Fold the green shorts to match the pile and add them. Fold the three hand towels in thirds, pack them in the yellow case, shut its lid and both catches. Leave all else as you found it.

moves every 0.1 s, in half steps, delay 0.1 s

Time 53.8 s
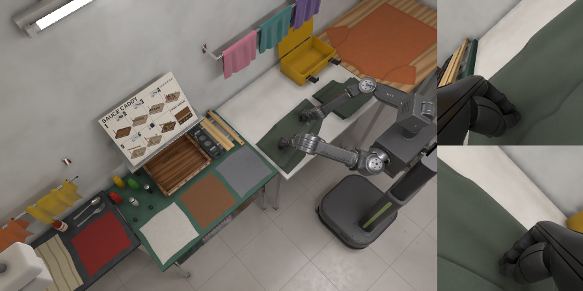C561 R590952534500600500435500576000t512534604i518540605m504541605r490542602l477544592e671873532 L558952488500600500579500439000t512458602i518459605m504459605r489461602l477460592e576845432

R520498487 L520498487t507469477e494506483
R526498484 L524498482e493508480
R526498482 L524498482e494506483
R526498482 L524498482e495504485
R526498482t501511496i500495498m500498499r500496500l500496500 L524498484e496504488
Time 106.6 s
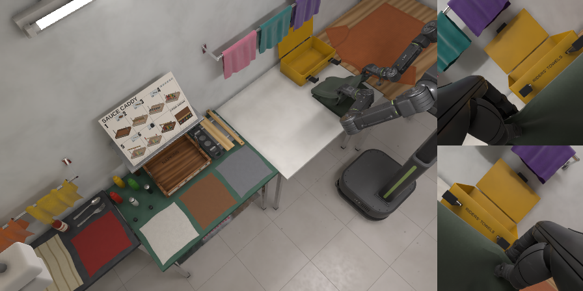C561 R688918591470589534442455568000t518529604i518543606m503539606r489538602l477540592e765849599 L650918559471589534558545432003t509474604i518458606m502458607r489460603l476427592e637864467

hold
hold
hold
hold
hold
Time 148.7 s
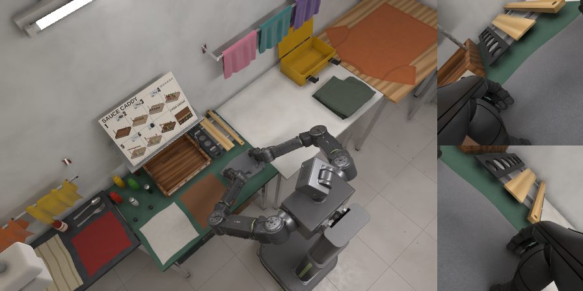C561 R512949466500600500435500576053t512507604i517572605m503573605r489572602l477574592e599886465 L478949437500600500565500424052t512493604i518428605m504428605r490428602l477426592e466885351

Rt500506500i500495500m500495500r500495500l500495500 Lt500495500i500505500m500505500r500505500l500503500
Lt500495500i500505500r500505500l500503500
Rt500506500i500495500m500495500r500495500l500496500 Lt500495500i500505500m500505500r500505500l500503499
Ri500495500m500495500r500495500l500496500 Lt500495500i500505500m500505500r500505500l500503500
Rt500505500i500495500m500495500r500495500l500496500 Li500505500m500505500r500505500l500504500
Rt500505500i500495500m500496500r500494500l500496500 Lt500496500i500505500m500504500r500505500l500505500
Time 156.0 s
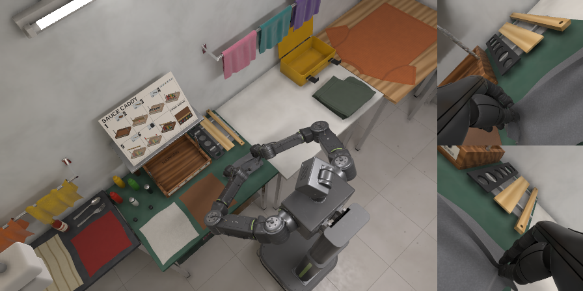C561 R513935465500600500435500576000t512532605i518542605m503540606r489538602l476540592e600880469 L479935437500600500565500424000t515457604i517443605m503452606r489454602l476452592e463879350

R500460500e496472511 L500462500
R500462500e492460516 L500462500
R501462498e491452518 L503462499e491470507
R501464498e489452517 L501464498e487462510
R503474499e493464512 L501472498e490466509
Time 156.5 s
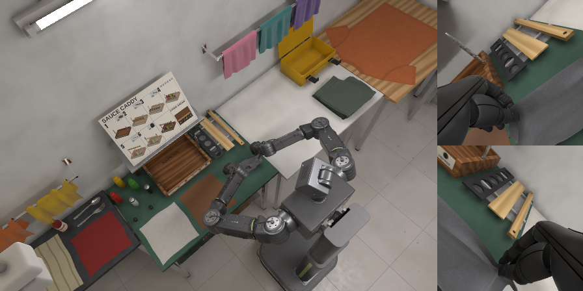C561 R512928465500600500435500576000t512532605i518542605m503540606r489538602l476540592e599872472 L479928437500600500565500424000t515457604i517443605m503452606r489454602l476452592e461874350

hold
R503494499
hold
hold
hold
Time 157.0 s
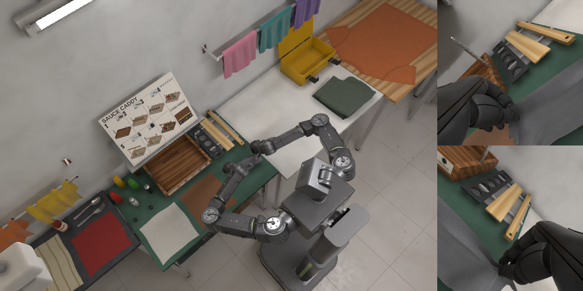C561 R512925466500600500435500576000t512532605i518542605m503540606r489538602l476540592e599870473 L479925437500600500565500424000t515457604i517443605m503452606r489454602l476452592e460871351

hold
hold
hold
hold
hold
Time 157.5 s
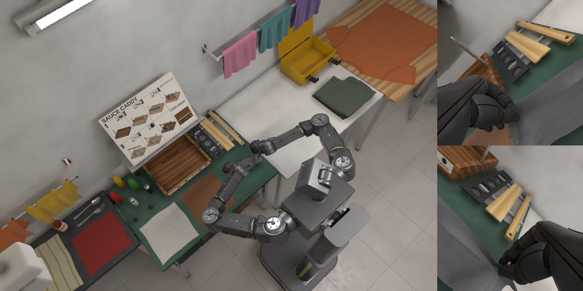C561 R512925466500600500435500576000t512532605i518542605m503540606r489538602l476540592e599870473 L479925437500600500565500424000t515457604i517443605m503452606r489454602l476452592e460871351

hold
hold
hold
hold
R497484501505500504500e496482505 L499484502505500504500
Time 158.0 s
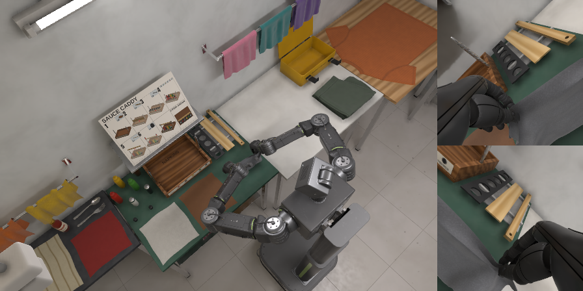C561 R512925466500600500435500576000t512532605i518542605m503540606r489538602l476540592e599870473 L479925437500600500565500424000t515457604i517443605m503452606r489454602l476452592e460871351

R495470507508500507500e494468509 L495470507508500507500e495480502
R492458510512500509500e494454510 L492458510512500509500e491466505
R492454510512500509500e494452510 L492454510511500511500e491466505
R492454510512500509500e494460509 L492454510513500511500e493474502
R492454510512500509500 L492454510511500511500
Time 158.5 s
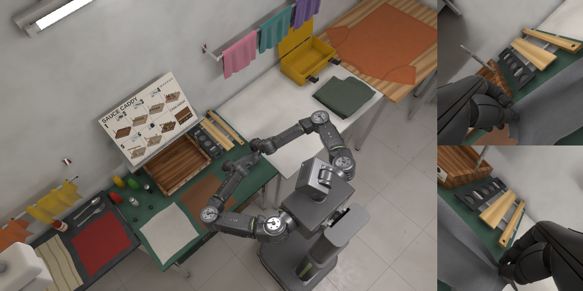C561 R511919467495600506435492576000t512532605i518542605m503540606r489538602l476540592e598862475 L477919439495600506565508424000t515457604i517443605m503452606r489454602l476452592e459866351

R490456513512500509500 L491454512512500509500
R488456515510500508500 L488456515510500508500
R487458516510500508500 L487458516510500508500
R485458516508500507500 L484458517508500507500
R484458517508500507500 L486458518509500506500
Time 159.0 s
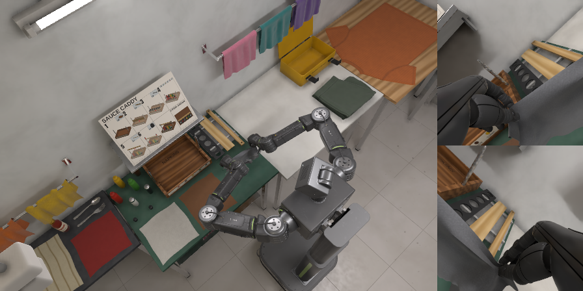C561 R508910471489598514436483575000t512532605i518542605m503540606r489538602l476540592e598858475 L474910442488598513564518425000t515457604i517443605m503452606r489454602l476452592e458863352

R484458517508500507500 L484458517509500506500
R486458518510500508500 L486458518508500507500
R487460516508500507500e493478502 L487460516508500507500
R491470512507500505500e496482500 L491470512e499484508
hold
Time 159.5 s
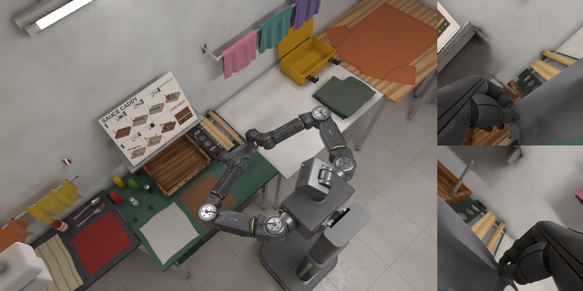C561 R504901475484597519437475574000t512532605i518542605m503540606r489538602l476540592e597855476 L471901446484597518563524426000t515457604i517443605m503452606r489454602l476452592e458861353

hold
L501498498502500501500
hold
hold
hold
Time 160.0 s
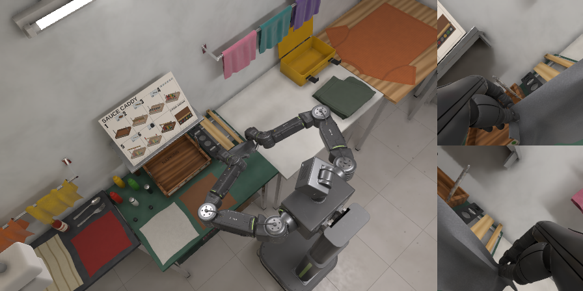C561 R504900475484597520437474574000t512532605i518542605m503540606r489538602l476540592e597854476 L470900447483597520563526427000t515457604i517443605m503452606r489454602l476452592e458860353

hold
hold
hold
hold
hold
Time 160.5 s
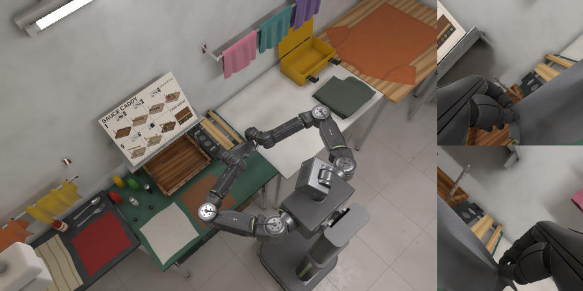C561 R504900475484597520437474574000t512532605i518542605m503540606r489538602l476540592e597854476 L470900447483597520563526427000t515457604i517443605m503452606r489454602l476452592e458860353

hold
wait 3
R523486511498500499500 L525488512498500499500e506482528
R546474525 L546476525496500499500e512458552
R565466537496500499500 L566466535497500497500e518434569
R573464540497500497500 L573464540497500497500
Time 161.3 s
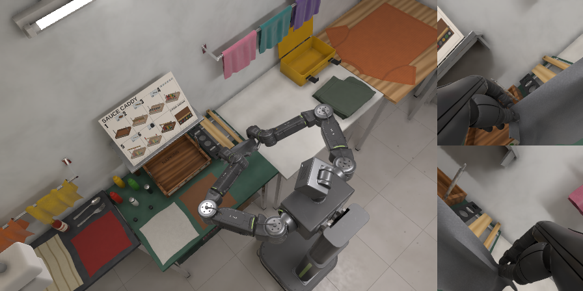C561 R509897479484597519437475574000t512532605i518542605m503540606r489538602l476540592e604852477 L476897450484597519563525426000t515457604i517443605m503452606r489454602l476452592e459854359

R573462540495500496500 L573462540497500497500
R569462538 L571462539495500496500
R568464535495500496500e548490498 L570464536e544400573
R567464537e572478492 L570464536495500496500e552378570
R571462539495500496500 L567462537e558376564
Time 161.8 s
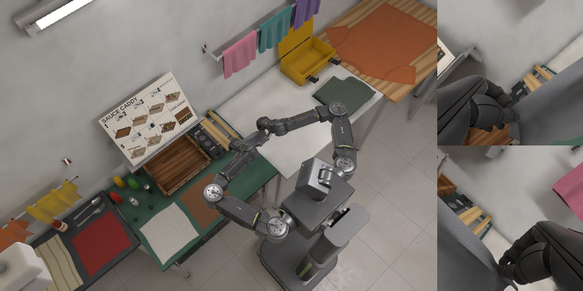C561 R523890487487598516437479575000t512532605i518542605m503540606r489538602l476540592e619848477 L491890459487598516563521426000t515457604i517443605m503452606r489454602l476452592e466840373

R573462540 L568462535494500498500e563408557
R571462537497500497500 L570462536496500499500e568420555
R564464534497500497500 L564464534497500497500e569430549
R546474525 L544474524e551452533
R523486511 L523484511
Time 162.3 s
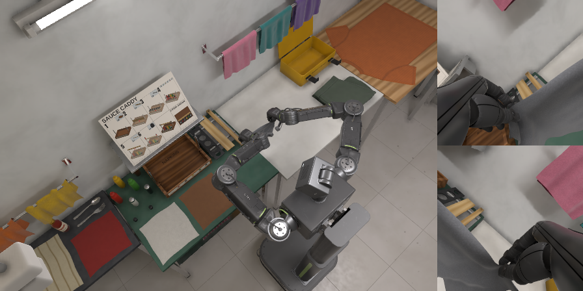C561 R538883495488598514436482575000t512532605i518542605m503540606r489538602l476540592e634844474 L504883467488598513564518425000t515457604i517443605m503452606r489454602l476452592e480823384

hold
hold
hold
L500498496500500500500
L501498496
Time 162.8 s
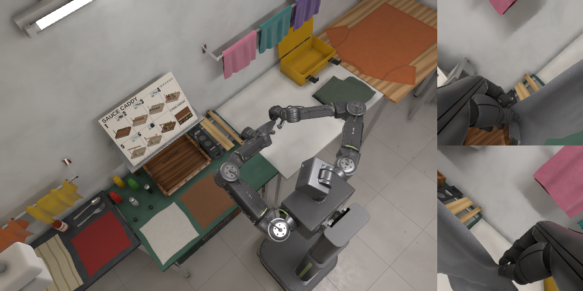C561 R538882496489598514436482575000t512532605i518542605m503540606r489538602l476540592e635844473 L505883467489598513564518425000t515457604i517443605m503452606r489454602l476452592e481822385

R501498496
hold
hold
R500498496
hold
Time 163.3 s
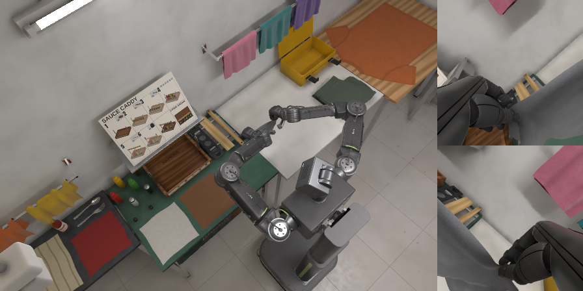C561 R538882496489598514436482575000t512532605i518542605m503540606r489538602l476540592e635844473 L505883467489598513564517425000t515457604i517443605m503452606r489454602l476452592e481822385

hold
hold
B500497500
B501491500
B501483500
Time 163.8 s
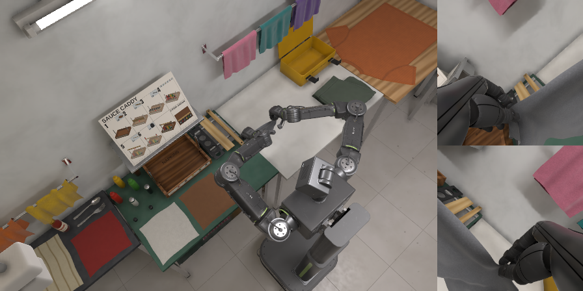C561 R539882496489598514436482575000t512532605i518542605m503540606r489538602l476540592e636844474 L505883468489598513564517425000t515457604i517443605m503452606r489454602l476452592e482822386

B502476500
R506500502 B502470500
B503465500
B503459500
B503454500
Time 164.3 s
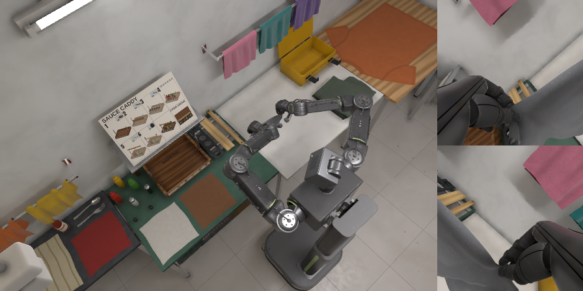C561 R549882506489598514436482575000t512532605i518542605m503540606r489538602l476540592e644844483 L516883478489598513564517425000t515457604i517443605m503452606r489454602l476452592e490822394

B504449501
B504445501
B504441500
B504438500
B505436500
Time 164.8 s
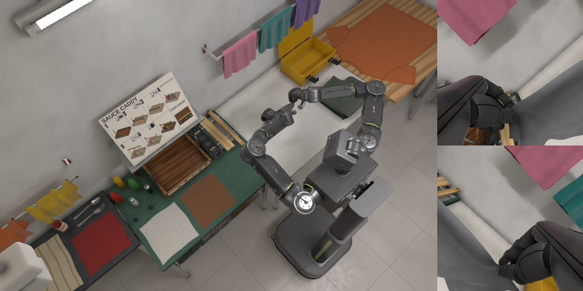C561 R572882528489598514436482575000t512532605i518542605m503540606r489538602l476540592e668844507 L538883500489598513564517425000t515457604i517443605m503452606r489454602l476452592e514822418

B505435500
B505434500
B505433500
B505434500
B505435501
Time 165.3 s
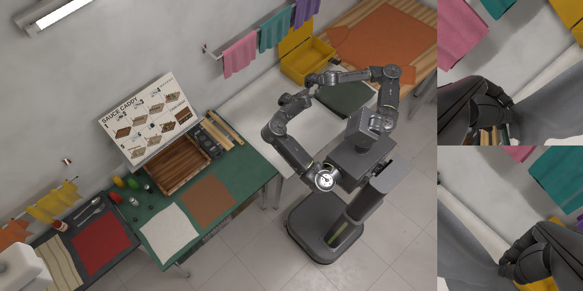C561 R596882553489598514436482575000t512532605i518542605m503540606r489538602l476540592e693844531 L563883525489598513564517425000t515457604i517443605m503452606r489454602l476452592e539822442

B505437501
B504439500
B504443500
B504446500
B504451500
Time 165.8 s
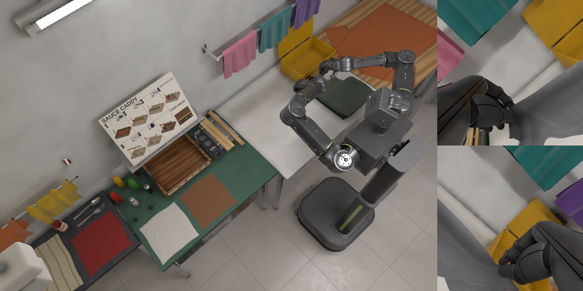C561 R619882575489598514436482575000t512532605i518542605m503540606r489538602l476540592e714844553 L585883547488598513564517425000t515457604i517443605m503452606r489454602l476452592e561822464

B503456500
B503461500
B502467500
B502473500
B502479500
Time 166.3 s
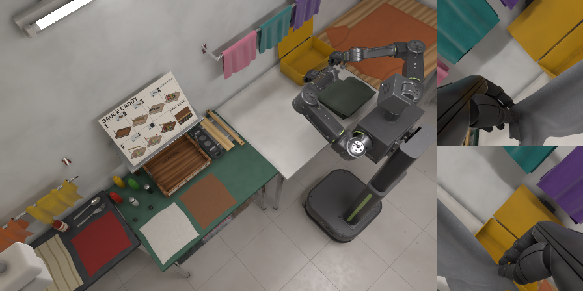C561 R632883589489598513436482575000t512532605i518542605m503540606r489538602l476540592e728844567 L599883560488598513564517425000t515457604i517443605m503452606r489454602l476452592e574822477

B501486500
B500493500
B503496500
B511493501
B521485501
